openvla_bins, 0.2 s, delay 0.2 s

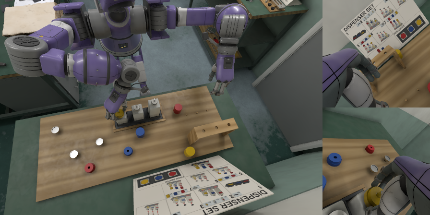R -189 26 698, -7 42 91, -66 66 -36, 40, tips 15 19 124, 24 73 126, 6 75 125, -10 43 56. L 215 -93 643, -7 42 90, -8 -91 41, 50, tips 15 -14 124, 23 -80 126, 7 -80 125, -10 -40 66. Base. Camera 766, 7 -42 -90

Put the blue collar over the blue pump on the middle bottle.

128 128 128 134 95 56 123 128 129 128 128 128 128 128 127 128 128 127 131 128 128 128 128 128 128 134 128 128 128 128 128 128 128 128 128 128 128 128 128 128 128
